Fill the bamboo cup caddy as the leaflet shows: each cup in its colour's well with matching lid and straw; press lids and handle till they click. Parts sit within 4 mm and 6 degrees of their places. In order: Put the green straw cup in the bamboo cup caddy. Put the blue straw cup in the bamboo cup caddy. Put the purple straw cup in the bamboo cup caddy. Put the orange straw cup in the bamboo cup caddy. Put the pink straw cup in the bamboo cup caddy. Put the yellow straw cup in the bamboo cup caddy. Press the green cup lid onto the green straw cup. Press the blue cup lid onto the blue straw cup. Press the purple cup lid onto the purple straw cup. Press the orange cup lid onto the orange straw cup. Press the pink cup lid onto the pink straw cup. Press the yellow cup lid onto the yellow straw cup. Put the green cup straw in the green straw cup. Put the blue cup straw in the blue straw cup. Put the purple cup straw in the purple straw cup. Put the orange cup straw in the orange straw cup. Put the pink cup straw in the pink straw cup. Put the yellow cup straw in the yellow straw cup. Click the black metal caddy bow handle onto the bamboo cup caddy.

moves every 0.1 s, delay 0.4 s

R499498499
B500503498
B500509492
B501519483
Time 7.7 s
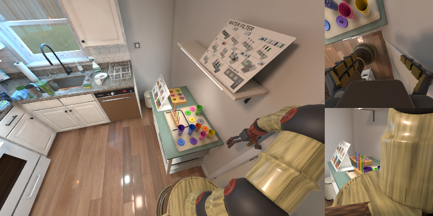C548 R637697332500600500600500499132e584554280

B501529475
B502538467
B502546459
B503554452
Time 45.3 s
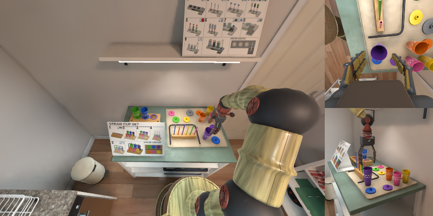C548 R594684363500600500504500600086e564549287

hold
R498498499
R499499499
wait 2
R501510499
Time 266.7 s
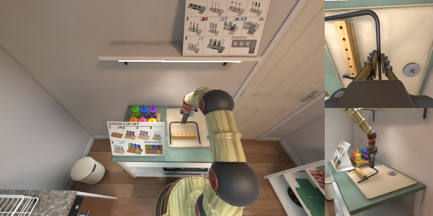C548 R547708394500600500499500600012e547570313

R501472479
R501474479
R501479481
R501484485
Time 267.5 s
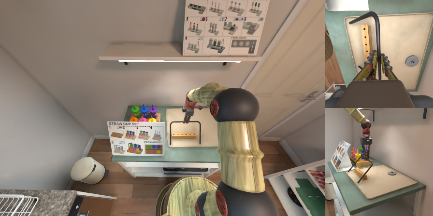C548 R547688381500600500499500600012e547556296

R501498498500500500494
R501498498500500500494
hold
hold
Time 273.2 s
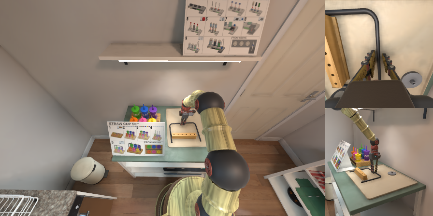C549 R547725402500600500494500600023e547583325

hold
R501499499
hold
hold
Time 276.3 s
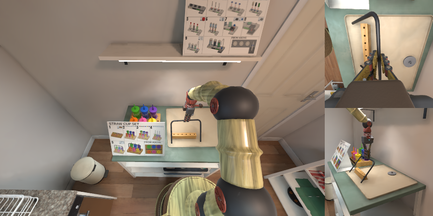C548 R548687384500600500494500600011e547557299

R501449502504501500500
R500443504506501500500
R497439508508501501500
R493441510509501501500
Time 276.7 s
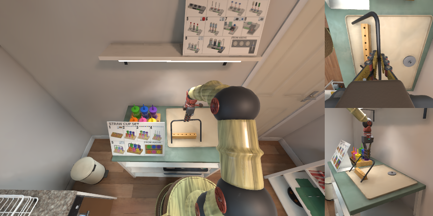C549 R548684384500600500494500600011e547556298

R487443512509502501500
R481445513510502500500
R473447513510501500500
R467451512511501500500
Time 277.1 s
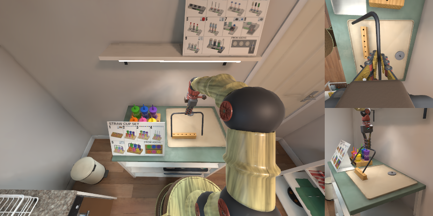C548 R547662387500600509495491599011e547548287

R461457511511501501500
R455463510511501501500
R450469509511501501500
R447475507511501501500
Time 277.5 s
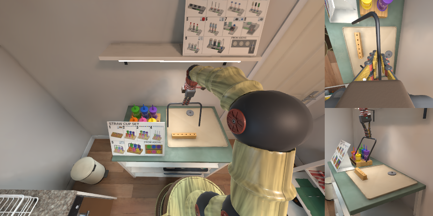C548 R538641392500597523498477597011e545543277

R445481505511501501500
R444485503510501500500
R443490502510501500500
R442493502510501501500
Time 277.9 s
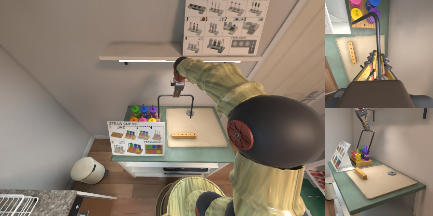C548 R520627397500593537500463593011e541540271

R442496501509501501500
R443498501509501501500
R444501500508500501500
R445503499508500501500
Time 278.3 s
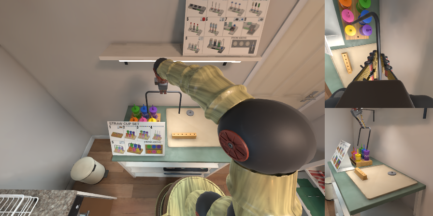C548 R494622399502586552501448586011e535541269

R451503499507500500500
R459503499505500500500
R470501500504500501500
R480501500
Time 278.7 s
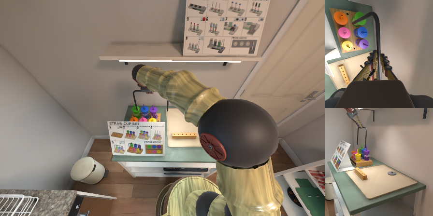C548 R474623399503580560503440580011e529543271

R490499499
hold
R501497499501500500500
Re498506502
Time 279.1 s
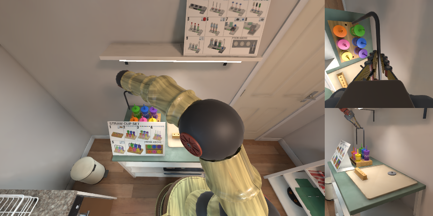C548 R458624399503576565503435576011e522546275

hold
hold
R502498498
R502506498
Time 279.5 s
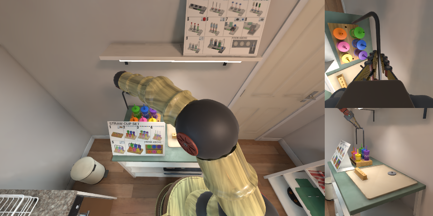C548 R456625400503575566503434575011e520547276

R502518498
R502533498
R502542499
R502544498
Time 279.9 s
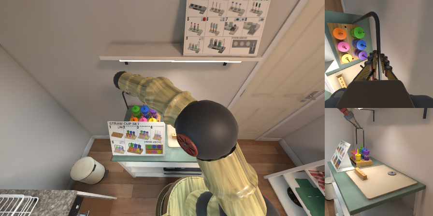C548 R456625400503575566503434575011e520547276

R502540497
R502530497
R501521498
R502512498
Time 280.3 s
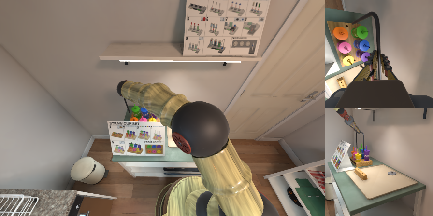C548 R456639400503575566503434575011e518550278

R501505498
hold
hold
hold
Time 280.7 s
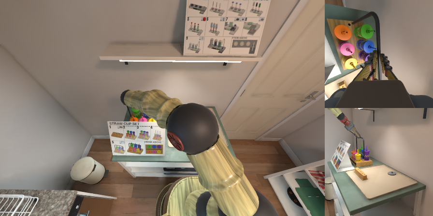C548 R456651399503575566503434575011e516554280

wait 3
R502506499
R502514499500500501500
R502519498
R501517498
R501515498
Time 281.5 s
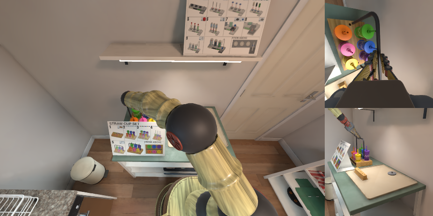C548 R456652399503575566503434575011e516555281

R501513498
R502510498
R502509498
R501506499
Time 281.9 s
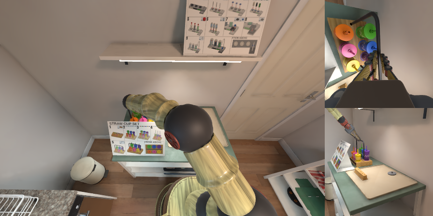C548 R456659399503575566504434575011e515557282

R501506499
R501503499
hold
hold
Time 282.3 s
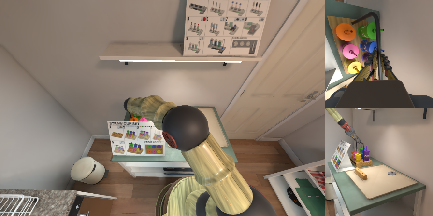C548 R457665399503575566504434575011e513560284

hold
hold
R501503499
R501509499
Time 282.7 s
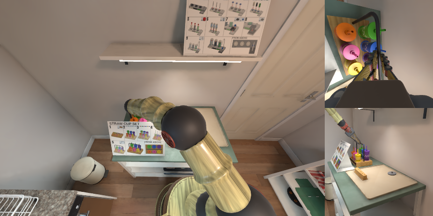C548 R457667399503575566504434575011e513560284

R501512499
R501509499
R501506498
R502508498
R502511499
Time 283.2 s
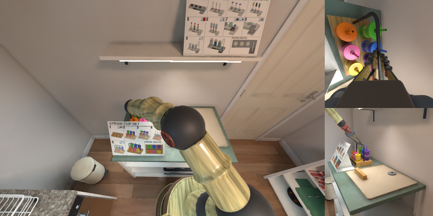C548 R456670399503576565504434575011e512562285

R502513499
R502514499
hold
hold
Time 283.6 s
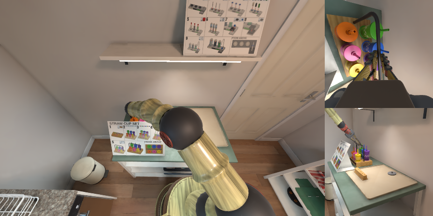C548 R456671400503575566504433575011e511563287

R502508500
R502503500
R502499500
R502495500
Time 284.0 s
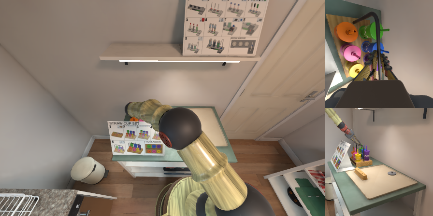C548 R455671401502574567504433574011e510564288

hold
R502495500
hold
hold
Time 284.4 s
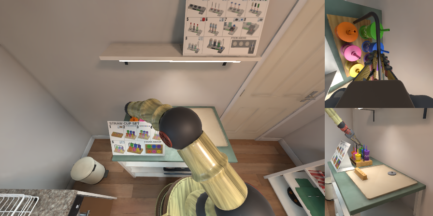C548 R456671400503575566504434575011e511563287

R502496500
R502498500501500500513
hold
hold
hold
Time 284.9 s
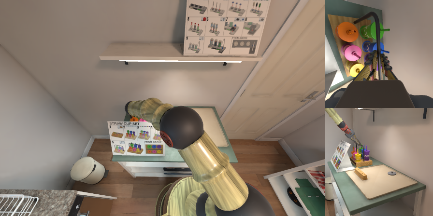C548 R457671399503576565504435576011e512562286

hold
hold
hold
hold
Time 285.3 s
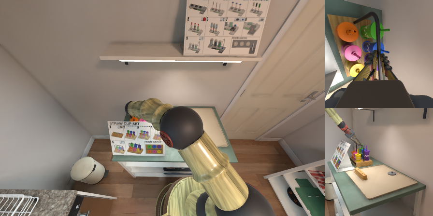C548 R456671399503575566504434575011e512562286

hold
hold
hold
R501490492
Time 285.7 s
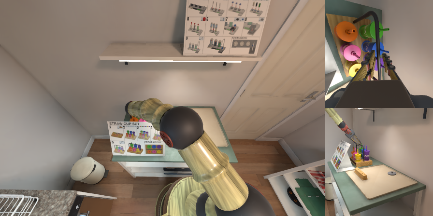C548 R456671399503575566504434575024e512562285

R501480484
R500466478
R501459476
R500456479
R500458482e511486484
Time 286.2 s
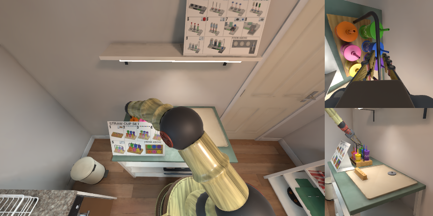C548 R457669397503575566504434575024e514560282

R500463486e508489487
R500470488e507492490
R500476491
R500482493
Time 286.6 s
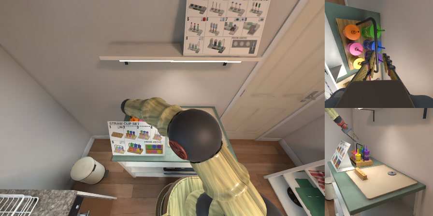C548 R456656390502575566504434575024e517554276

R501489496
hold
hold
hold
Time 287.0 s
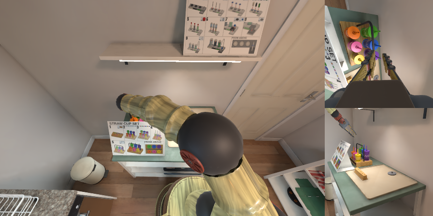C548 R456644386502575566504434575024e521550270

hold
hold
hold
hold
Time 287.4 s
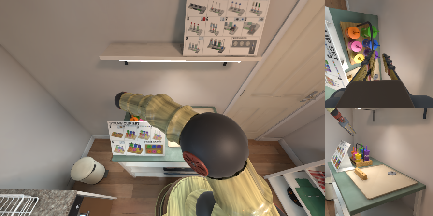C548 R456642385503575566504434575024e522549269

hold
hold
hold
hold
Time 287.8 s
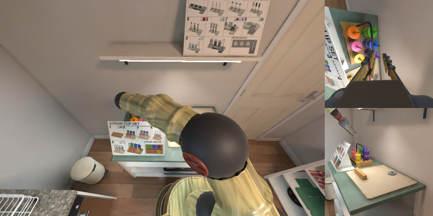C548 R456642385503575566504434575024e522549269

hold
hold
hold
hold
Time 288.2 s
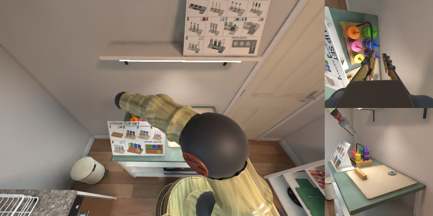C548 R456642385503575566504434575024e522549269

done
